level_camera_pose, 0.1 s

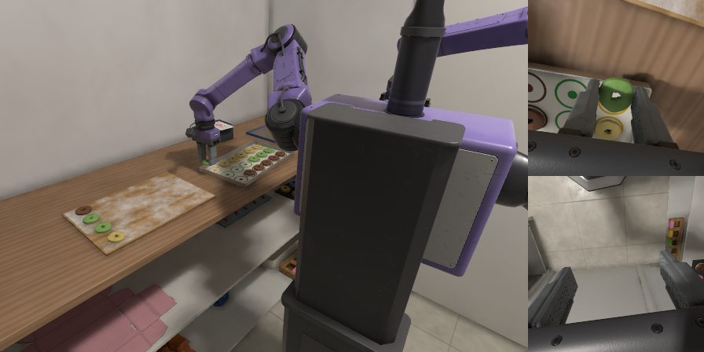R 384 267 831, 0 100 0, -82 0 57, 94. L -200 470 1026, -1 100 0, -83 0 56, 38. Base. Camera 534, 1 46 89, 100 -2 0
R596567458500600500418500557094 L450617507499600500417500556038 B500500500

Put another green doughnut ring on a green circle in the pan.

L466618518500600500417500556037
